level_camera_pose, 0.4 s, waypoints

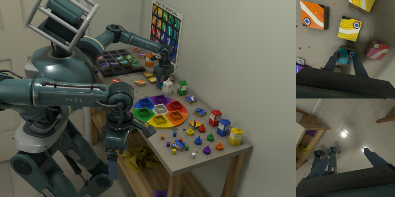R -39 623 661, 0 100 0, -17 0 -99, 110. L 145 901 1607, 0 100 1, 82 0 57, 47. Base. Camera 923, 4 53 85, 100 -7 0
R490656415500600500483500401110 L536725652500600501582500557047 B500500500

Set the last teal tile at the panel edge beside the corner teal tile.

L530715657500600501592500540039
